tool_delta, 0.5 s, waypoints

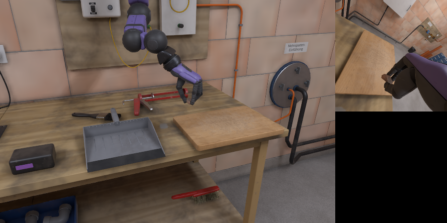R 77 307 816, 1 100 -1, 100 -1 -8, 12, tips 15 31 122, 21 60 122, 4 56 122, -12 54 120, -28 56 107. Base. Camera 1294, -1 40 92, 100 1 0

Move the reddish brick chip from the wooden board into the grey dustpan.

R452378508501499570488t501514495i499493498m500495498r500500499l500501500 B500500500
